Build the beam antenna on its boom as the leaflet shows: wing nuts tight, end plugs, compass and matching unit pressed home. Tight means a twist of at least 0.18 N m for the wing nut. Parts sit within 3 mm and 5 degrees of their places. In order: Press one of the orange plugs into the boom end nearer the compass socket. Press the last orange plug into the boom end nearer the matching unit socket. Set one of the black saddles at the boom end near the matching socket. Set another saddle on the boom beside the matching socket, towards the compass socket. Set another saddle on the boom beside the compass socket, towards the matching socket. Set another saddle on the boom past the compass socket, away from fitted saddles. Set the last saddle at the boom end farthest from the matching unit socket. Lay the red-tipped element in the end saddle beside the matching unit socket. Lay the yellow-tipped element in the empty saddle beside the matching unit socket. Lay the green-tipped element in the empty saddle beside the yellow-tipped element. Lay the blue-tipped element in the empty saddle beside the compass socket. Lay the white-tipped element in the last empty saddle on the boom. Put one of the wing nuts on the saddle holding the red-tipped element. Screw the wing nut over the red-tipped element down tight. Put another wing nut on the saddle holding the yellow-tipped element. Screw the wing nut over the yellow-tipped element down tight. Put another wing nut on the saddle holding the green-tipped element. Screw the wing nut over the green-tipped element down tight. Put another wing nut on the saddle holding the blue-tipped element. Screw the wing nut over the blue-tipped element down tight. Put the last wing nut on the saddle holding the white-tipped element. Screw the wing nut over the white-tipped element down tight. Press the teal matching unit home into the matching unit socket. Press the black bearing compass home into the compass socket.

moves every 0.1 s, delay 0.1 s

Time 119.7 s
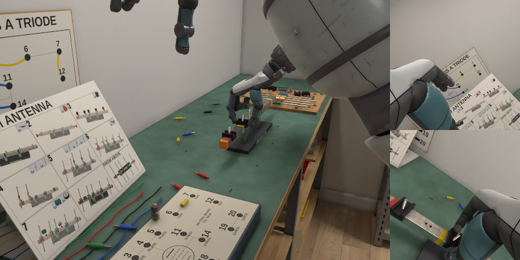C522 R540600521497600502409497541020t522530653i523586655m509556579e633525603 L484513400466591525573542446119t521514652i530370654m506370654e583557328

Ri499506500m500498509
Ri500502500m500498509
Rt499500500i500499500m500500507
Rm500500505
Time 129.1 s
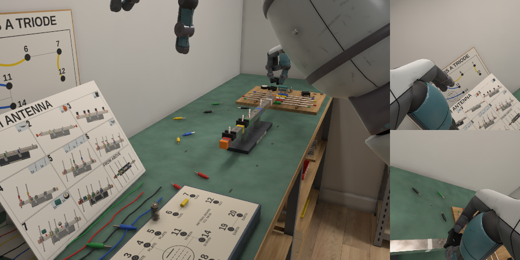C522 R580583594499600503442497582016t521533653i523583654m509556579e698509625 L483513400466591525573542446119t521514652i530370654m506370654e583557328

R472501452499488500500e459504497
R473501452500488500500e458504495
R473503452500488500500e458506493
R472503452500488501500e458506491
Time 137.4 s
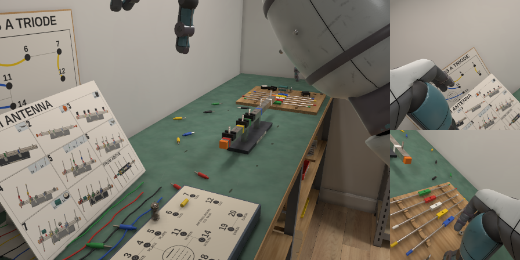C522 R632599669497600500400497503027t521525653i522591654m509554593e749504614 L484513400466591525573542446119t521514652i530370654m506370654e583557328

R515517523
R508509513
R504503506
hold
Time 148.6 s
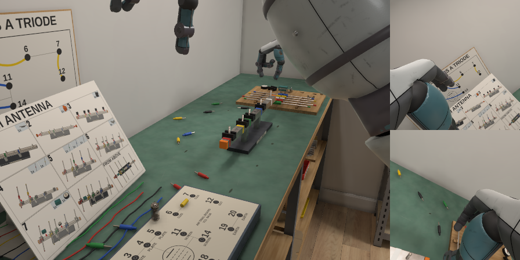C522 R578583620498600502420498559027t522525653i522591655m509554593e713505624 L484513400466591525573542446119t521514652i530370654m506370654e583557328

R517501555500505500500
R517500556500505500500
R516498555501504501500
R518502556501504500500
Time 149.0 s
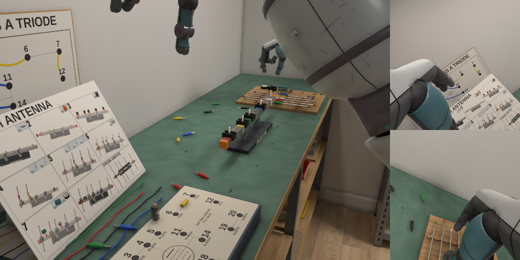C522 R585582643498600502424498565027t522525653i522591655m509554593e720504623 L484513400466591525573542446119t521514652i530370654m506370654e583557328

R517507554501505500500
R515512552500505500500
R515520550500505500500e498501500
R515525549501505501500e494502501
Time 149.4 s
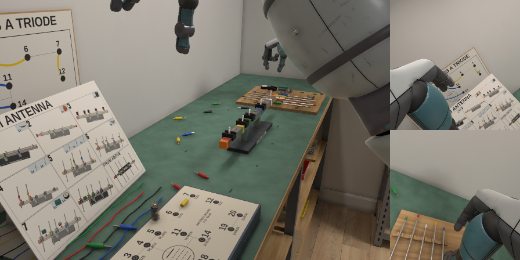C522 R592585666498600502428498570027t522525653i522591655m509554593e723505622 L484513400466591525573542446119t521514652i530370654m506370654e583557328

R514528549501505501500
R515530548501504500500
R514528547501504500500
R513526544501504500500
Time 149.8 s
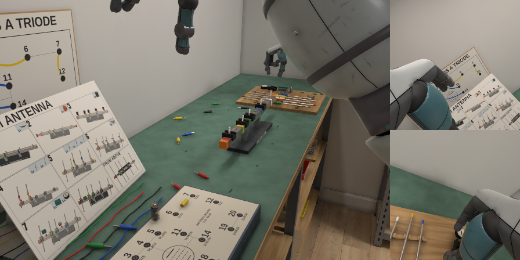C522 R598596687498600502433497574027t522525653i522591655m509554593e719507623 L484513400466591525573542446119t521514652i530370654m506370654e583557328

R510521534501504500500
R507514522
R502506510
R501502503
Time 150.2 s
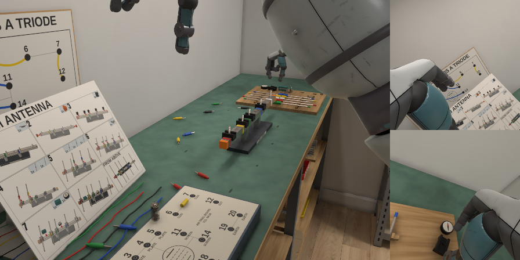C522 R603605702498600502437497577027t522525653i522591655m509554593e713511624 L483513401466591525573542446119t521514652i530370654m506370654e583557328

hold
hold
R500510500t500502500i500499500e497498500
R500517500t500504500i500496500
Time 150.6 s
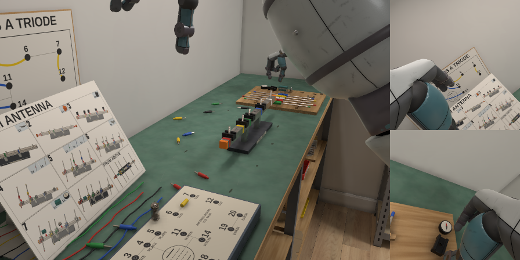C522 R603605702498600503437497577027t522525653i522591655m509554593e713511624 L484513400466591525573542446119t521514652i530370654m506370654e583557328

R500514499t500501500i500499500
Rt500505499i501496499
Rt500499500i500501500
hold
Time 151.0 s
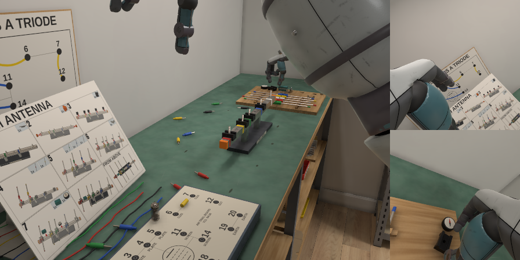C522 R603610702498600503437497577023t522528653i522588654m509554593e711511624 L483513401466591525573542446119t521514652i530370654m506370654e583557328

R500501500
R500504500
R500507501
R500512501
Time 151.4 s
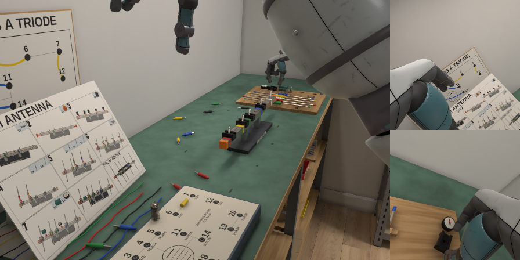C522 R603610702498600503437497577025t522527653i522589655m509554593e711511624 L484513400466591525573542446119t521514652i530370654m506370654e583557328

R500515500
R500514500
R499509500
R500505500
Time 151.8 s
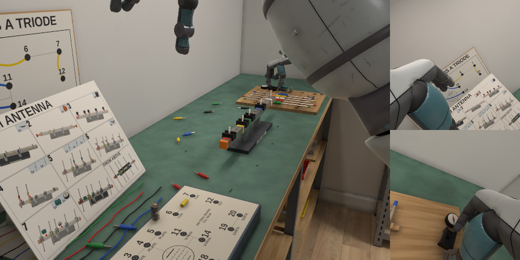C522 R603615702498600503437497577025t522527653i522589655m509554593e709513624 L483513400466591525573542446119t521514652i530370654m506370654e583557328

hold
hold
hold
Rt500502500i500499500
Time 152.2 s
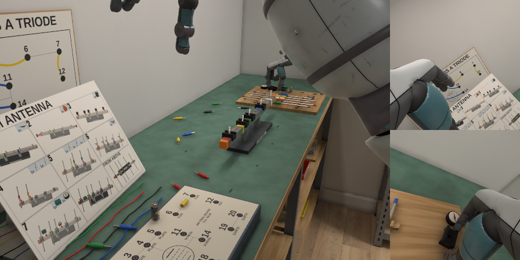C522 R603617702498600503437497577024t522527653i522589655m509554593e709514624 L484513400466591525573542446119t521514652i530370654m506370654e583557328

Rt500505500i501496500
hold
Rt499504500i500496500
Rt500504500i500496500
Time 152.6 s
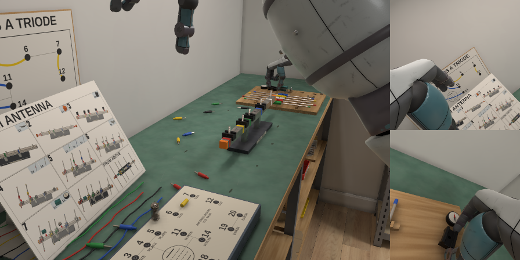C522 R603617702498600503437497577019t522531653i523586655m509554593e709514624 L483513400466591525573542446119t521514652i530370654m506370654e583557328

R500500500t500506499i500494499m500500499
Rt501514497i502487497m500500496
Rt502520494i503480494
R500499500m500500496
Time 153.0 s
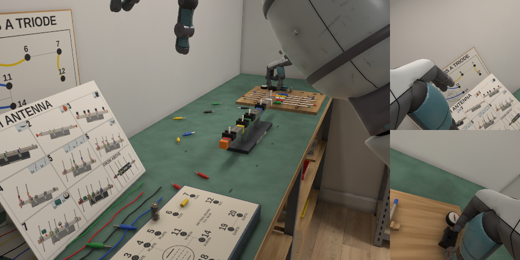C522 R603617702498600503437497577017t522532653i523584655m509554591e709514624 L484513400466591525573542446119t521514652i530370654m506370654e583557328

R500496500t502521494i503479494m500500496
R500491500m500500496
R500483497m500500496
R499478491500499501500m500500496
